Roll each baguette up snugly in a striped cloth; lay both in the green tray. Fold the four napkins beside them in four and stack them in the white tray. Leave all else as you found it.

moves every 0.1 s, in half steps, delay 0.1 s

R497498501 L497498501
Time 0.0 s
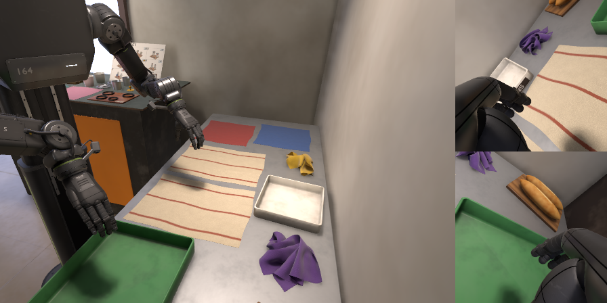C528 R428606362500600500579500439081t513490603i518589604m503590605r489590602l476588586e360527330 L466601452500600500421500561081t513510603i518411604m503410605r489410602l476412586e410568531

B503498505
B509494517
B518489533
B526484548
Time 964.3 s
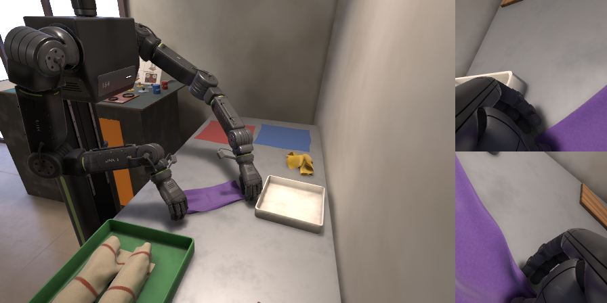C528 R464639405497600502577504436026t513520604i518559606m504558605r489558603l476559592e371598414 L520639428497600506457493590022t513478604i518443605m503443605r490446602l476442592e477562504

Li500501500
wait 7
R499496502 L497494501
R499492502 L497490501
R499486502 L497486501
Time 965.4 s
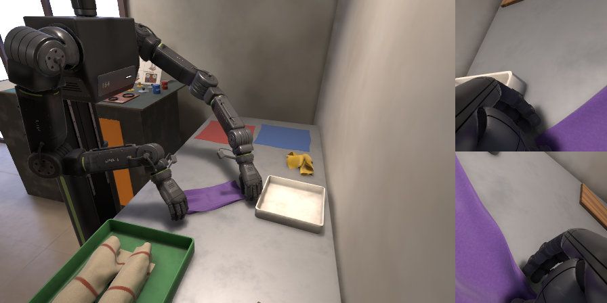C528 R464639405497600502577504436026t512520604i518559605m504559605r490559603l477560592e371598414 L520639428497600506457493590023t513479605i518444605m503443606r489443602l477441592e477562504

R498480499 L497480501e510486506
R498474499 L496474500
R498470499 L495468501
R499466502 L496464502
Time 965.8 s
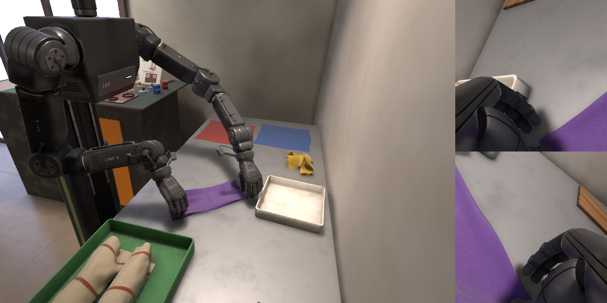C528 R464636405497600502577503436026t512520604i518559605m504559605r490559603l477560592e371598415 L520636428497600506457493590023t513479605i518444605m503443606r489443602l477441592e479560506

R499464502 L496464502
R499468502 L495466501
R497472501 L497472501
R498480499 L497478501
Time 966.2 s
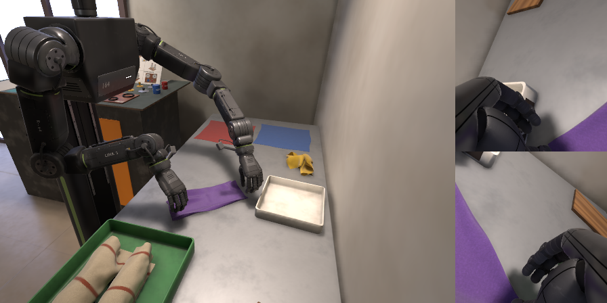C528 R464630405497600502577504436026t512520604i518559605m504559605r490559603l477560592e372598415 L519630428497600506457493590023t513479605i518444605m503443606r489443602l477441592e480558509

R498486499e507500509 L496486500
R500492500 L497490501
R499494502
hold
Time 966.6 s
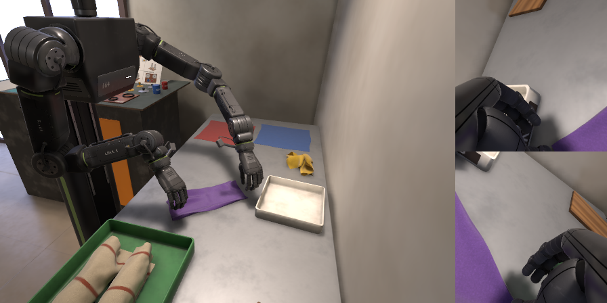C528 R464628405497600502577504436026t512520604i518559605m504559605r490559603l477560592e373598416 L519628428497600506457493590023t513479605i518444605m503443606r489443602l477441592e481556510

L497498501
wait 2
R498498499500498500500t500494500i500506500m500506500r500506500l500507500 L495498501t500505500i500494500m500495500r500494500l500495500
R500498500500494500500t500490500i500510500m500510500r500510500l500510500 L491496504500496500500t500511500i500488500m500489500r500489500l500489500
R500496500501488498500 L485496510500492500500m500489500r500489500l501492500
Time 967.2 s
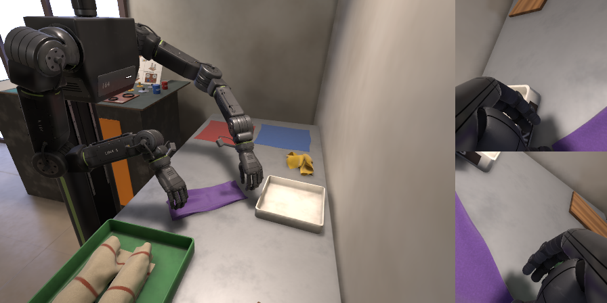C528 R464628405497600502577504436033t512517604i518562605m504562605r490563603l477564592e373598416 L519628428497600506457493590028t513481605i518440605m503440606r489440602l477438592e481556510

R501494498499482497500 L479494516498486499500l500494500
R501492498499474497500 L472492520497480498500t500503500
R504490498499468497500 L465490524497476498500
R505488499499464497500 L460488525497474498500
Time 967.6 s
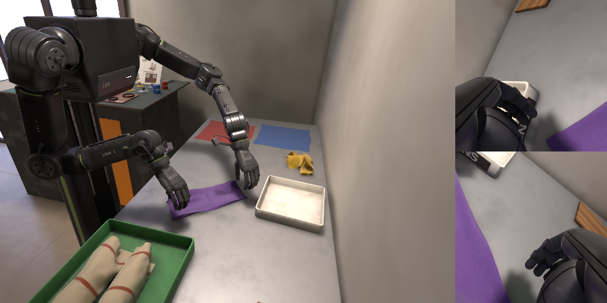C528 R464627405498600502584503445046t512510604i518568605m504569605r490569603l477570592e372598413 L516627431497600505450494586046t513490605i518432605m503431606r489431602l477429592e481557514

R506488497499462497500e498494432 L459488527498472496500e492510544
R506488497499460497500e500490426 L458488528496470495500e489514542
R505488496499460497500e500488426 L456490527496470495500
R505488496500460496500e501486431 L456488527495470497500
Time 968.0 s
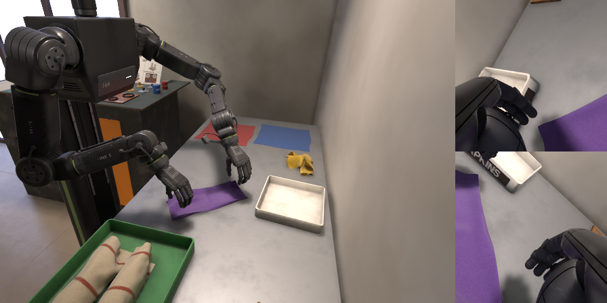C528 R466625405499600500594501465046t512510604i518568605m504569605r490569603l477570592e371598403 L509625435499600503436497577046t513490605i518432605m503431606r489431602l477429592e480559522

R506488497500460496500e504482423 L457488530495470497500
R505490499499460497500e507480425 L455488529497470498500
R507490500499460497500 L453492528497468498500
R510492503499458497500 L453494525499468497500
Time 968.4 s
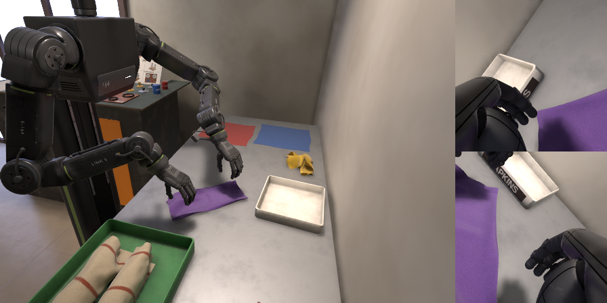C528 R467623404501600500599499488046t512510604i518568605m504569605r490569603l477570592e372595391 L502623440501600500424501564046t513490605i518432605m503431606r489431602l477429592e477562528

R512494507501458498500 L451494524499468497500
R514496511501460498500 L447496522499468497500
R516500512501460498500 L445498523498466499500
R519500516501460498500 L442500519499466502500e490516494
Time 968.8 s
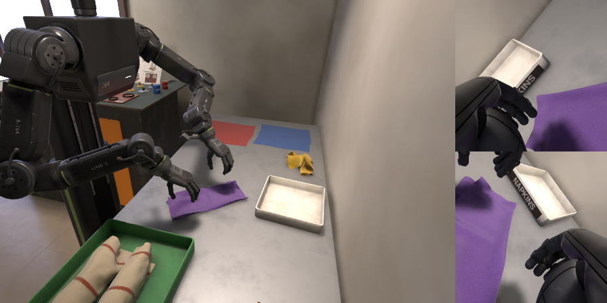C528 R470623405502600500599498512046t512510604i518568605m504569605r490569603l477570592e375592381 L494622444502600499413502549046t513490605i518432605m503431606r489431602l477429592e473567531

R519502516500460500500 L436500514499466502500e540454468
R519500516500462500500 L436502511499468502500e592370419
R520500514500462500500 L445502519502468501500e604320378
R520500514502462501500 L456504532504466500500e580316357
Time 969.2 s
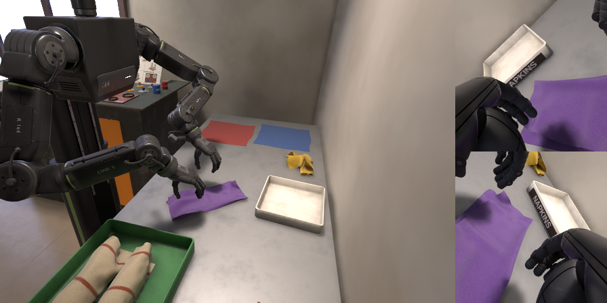C528 R473623408502600500594498534046t512510604i518568605m504569605r490569603l477570592e380589375 L482623445502600497405503532046t513490605i518432605m503431606r489431602l477429592e477562527

R517500515503464499500 L462502538507466500500e541346352
R514500515501468498500 L465500533507468500500e512384365
R512500514501472498500 L469500526504472500500e497418391
R510500511500478500500 L474500520504480500500e491446420
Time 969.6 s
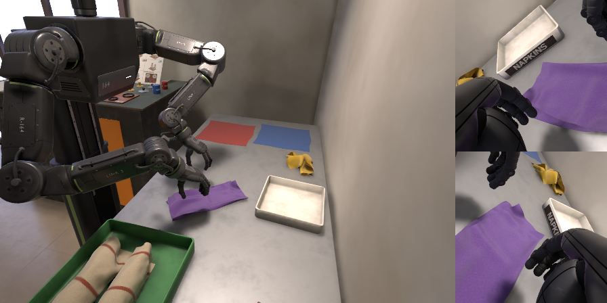C528 R476623410502600501585498553046t512510604i518568605m504569605r490569603l477570592e386587371 L476623449502600498401502514046t513490605i518432605m503431606r489431602l477429592e487536504

R508500507500484500500 L482500515504486500500e491468448
R504498505 L489500510503492499500e493482468
Le496492484
hold
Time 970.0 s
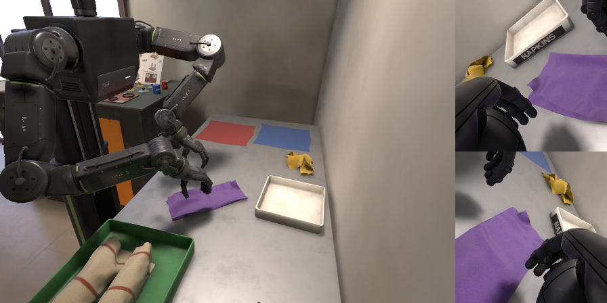C528 R477624411502600501580498560046t512510604i518568605m504569605r490569603l477570592e390586370 L473623451502600499400502506046t513490605i518432605m503431606r489431602l477429592e486530493

hold
L499498502
hold
Rt500501500r500497500l500498500 Lt500496500i500504501m500504500r500504500l500504500
R495500504500502500500t501507500i500497500m500498500 L503498502500504500500t500494499i500503500m500502499
R491500504500506500500t500502500i500499500m500499500r500499500l500500499 L507500504500508500500t500499500i500501500r500501500l500500499
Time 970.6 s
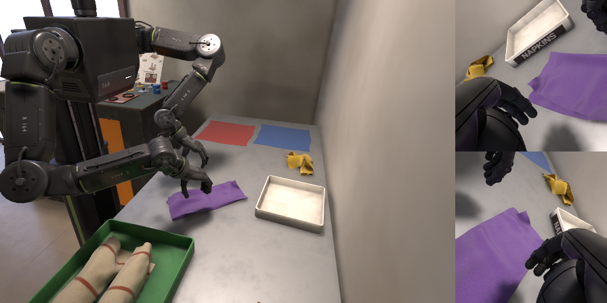C528 R477624411502600501580498560046t512510604i518568605m504569605r490569603l477570592e390586370 L473623451502600500400502505045t513489605i518433605m503432606r489432602l477430592e486529492

R487500506500510500500t500504500i500498500m500499500r500499500l500499500 L513500505500516500500t500496500i500503500m500502500r500501500l500501500e507502527
R481500509500514500500t500499500m500498500 L521500508500522500500t501489498i500507499m500504499e513504549
R475500511501520498500 L529500510498530499500t500499500i500501500m500500501e514508564
R470500512501524498500 L536500514499534497500t500503500i500498500m500500501e514502571
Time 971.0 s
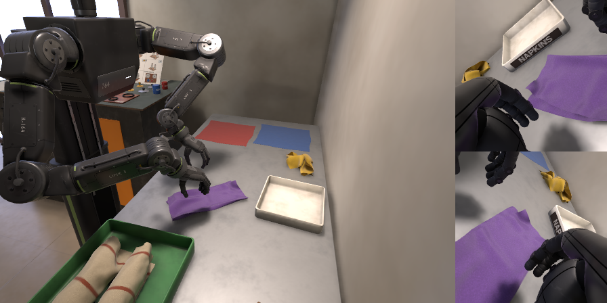C528 R476624412502600502583498556040t513514604i518566605m504567605r490566603l477568592e388587371 L475624452502600500401502513034t513483604i518438605m503435605r489434602l477433592e487529496

R467500513501526498500 L539502513498538496500t499506501e512502574
R467500513499528497500 L540500514498540496500e508502577
R464502514498528499500 L541502513497542498500m500500499e505500575
R464500514498528499500 L543500514498542499500e503496578
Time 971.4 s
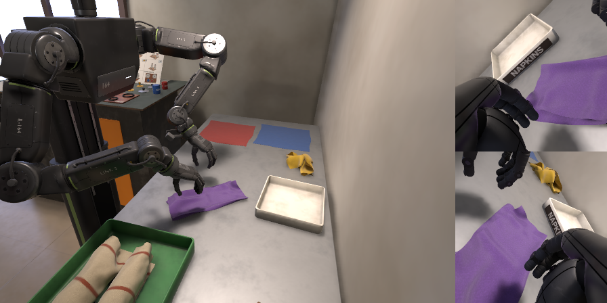C528 R471624414503600502590496544041t513513604i518566605m504566605r490566603l477568592e380589374 L481624454503600499406504533037t513485604i518436605m503435606r489434602l477433592e488530508

R464500514500528500500 L543500514498542499500e498502578
R465502512501528498500 L543500514498542496500e496502574
R465502512501528498500 L543502514498542496500e495500564
R465502512499528497500 L542502511498542496500
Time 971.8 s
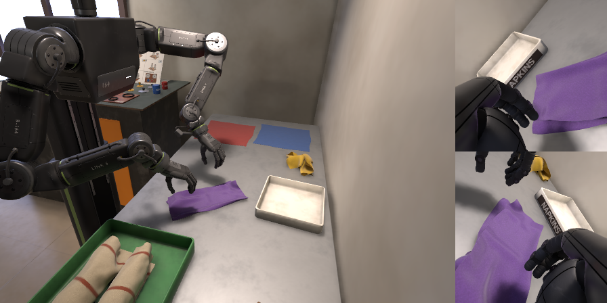C528 R465624416504600501596496528041t513513604i518566605m504566605r490566603l477568592e373591380 L489624455504600497417505555038t512486605i518436605m503435605r489434602l477433592e489529520

R465504512499528497500 L541502510497542498500
R467504513498528499500 L538502506497540498500
R468508516500526500500 L534504506497540498500
R469508517501524498500 L530506501497540498500
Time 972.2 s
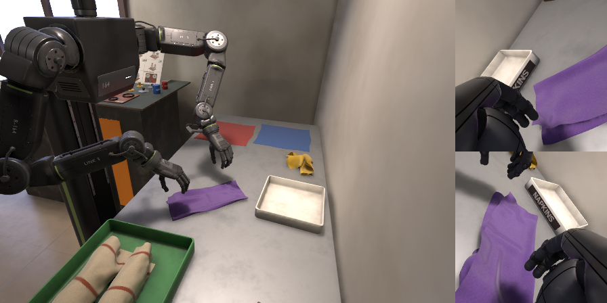C528 R460625417505600501599495512041t513513604i518566605m504566605r490566603l477568592e365593388 L496625457504600495433507574038t512486605i518436605m503435605r489434602l477433592e488528528

R471510518499524497500 L526508499497542498500
R472512516499522497500 L524510495497542498500
R472512516499522497500 L522510494498542499500
R472512516499522497500 L520510493497542498500
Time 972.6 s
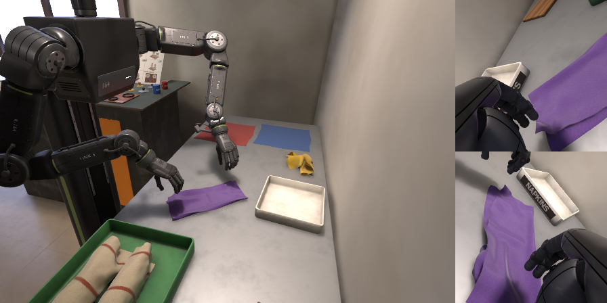C528 R455627420506600500600494498041t513513604i518566605m504566605r490566603l477568592e358593397 L501626457504600492452509588038t512486605i518436605m503435605r489434602l477433592e487529530

R472512516499522497500 L520508493496542500500
R472514516499522497500 L520510493496540500500
R471514518499522497500e470488547 L522508494496540500500
R471512518499522497500e472488539 L520510493497540498500
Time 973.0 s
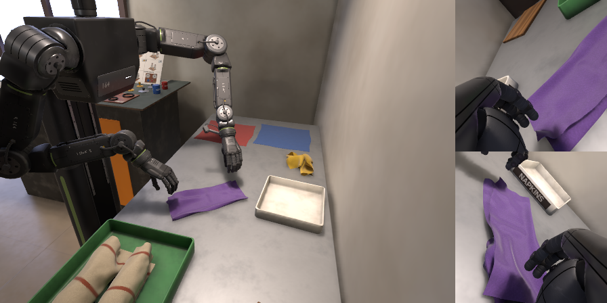C528 R451629423508600499599492485041t513513604i518566605m504566605r490566603l477568592e352592406 L504628455502599490475511596038t512486605i518436605m503435605r489434602l477433592e487532531

R472512516499522497500e477488531 L520510493497540498500
R476512514499520497500e480490526 L518508492497538498500
R478510513499518497500e485492517 L515506495497532498500
R482508510498514499500e491494511 L512506495498526499500
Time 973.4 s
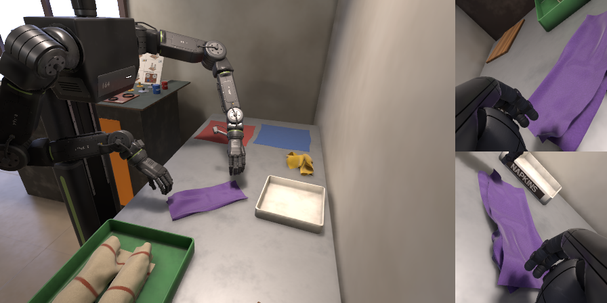C528 R446631425509600498596491473041t513513604i518566605m504566605r490566603l477568592e347590412 L508630454500599487498513599038t512486605i518436605m503435605r489434602l477433592e486538530

R486504508498510499500e496496500 L508504498498518499500
R490504506500506500500e499498495 L505502499498512499500
Re501500494
hold
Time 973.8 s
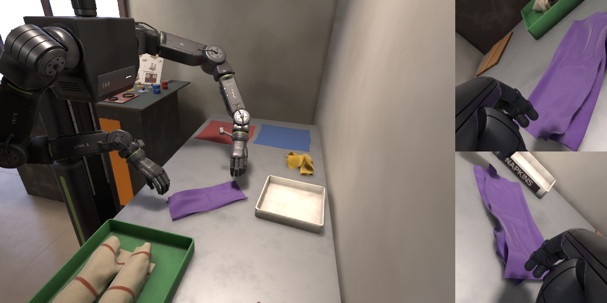C528 R444632427510599496594490467041t513513604i518566605m504566605r490566603l477568592e346589413 L510631454498599486511514598038t512486605i518436605m503435605r489434602l477433592e485542528

hold
L498498499500500500500
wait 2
L498500499
L499504497
L499508495
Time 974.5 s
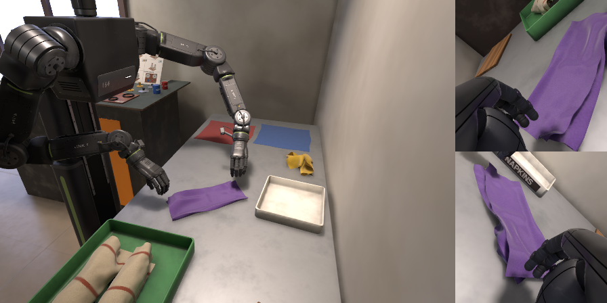C528 R444632427509599497594490466041t513513604i518566605m504566605r490566603l477568592e346589412 L510631453498599486512514598038t512486605i518436605m503435605r489434602l477433592e485542528

L500512493
L498518492
L497522489
L496526486
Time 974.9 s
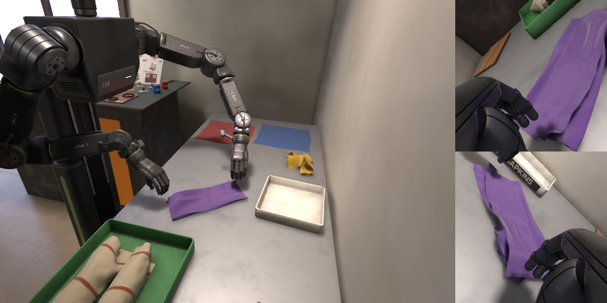C528 R444632427509599497594490466041t513513604i518566605m504566605r490566603l477568592e346589412 L510634452498599486512514598038t512486605i518436605m503435605r489434602l477433592e485544527

L497526485
L498526487
L499520490
L498516492
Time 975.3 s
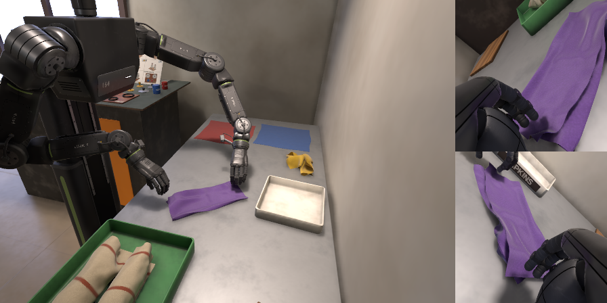C528 R444632427509599497594490466041t513513604i518566605m504566605r490566603l477568592e346589412 L510638450498599486512514598038t512486605i518436605m503435605r489434602l477433592e484548523

L499510495
hold
hold
hold
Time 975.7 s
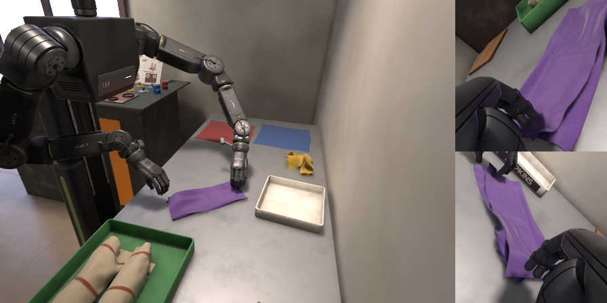C528 R444632427509600497594490466041t513513604i518566605m504566605r490566603l477568592e346589412 L510640449498599486512514598038t512486605i518436605m503435605r489434602l477433592e484550522

Lt500498500i500502500m500501500r500502500l500501500
Lt500495500i500505500m500504500r500505500l500504500
Lt500495500r500505500l500504500
Lt500495500i500505500m500504500r500506500l500504500
Lt500495500i500505500m500504500r500506500l500504500
